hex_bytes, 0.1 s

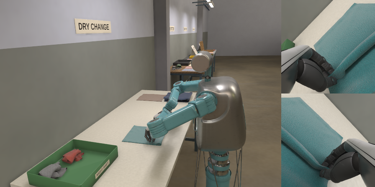R 110 711 1590, 0 100 0, -95 0 31, 5, tips 15 38 125, 21 57 126, 5 59 126. L 46 711 1381, 0 100 0, 95 0 -31, 5, tips 15 -36 124, 22 -54 126, 3 -58 126. Base. Camera 1539, -1 26 96, 100 5 0

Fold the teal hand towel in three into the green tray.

7FD8057FC800800800A1C7FD7D47FB7FE8267F68038267F28008008008008008009BB8028257F97FF7D77F880A7FB7F4800800800
